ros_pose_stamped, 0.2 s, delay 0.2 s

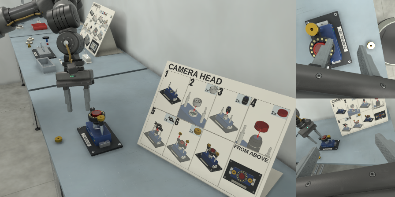R 512 -337 1174, 59 75 -30, 77 -64 -6, 110. L 540 80 954, 12 -28 -95, -99 -12 -9, 49. Camera 889 -715 1414, -13 88 -45, 99 15 0
right_pose: {position: {x: 0.5124, y: -0.3372, z: 1.1735}, orientation: {x: -0.738, y: -0.328, z: -0.522, w: 0.274}}
right_gripper: {position: 0.1100}
left_pose: {position: {x: 0.5404, y: 0.0796, z: 0.9538}, orientation: {x: 0.736, y: -0.659, z: 0.141, w: 0.067}}
left_gripper: {position: 0.0486}

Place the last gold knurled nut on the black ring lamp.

right_pose: {position: {x: 0.5124, y: -0.3391, z: 1.1731}, orientation: {x: -0.738, y: -0.326, z: -0.523, w: 0.274}}
left_pose: {position: {x: 0.4555, y: 0.0888, z: 0.9116}, orientation: {x: 0.781, y: -0.531, z: 0.277, w: 0.179}}
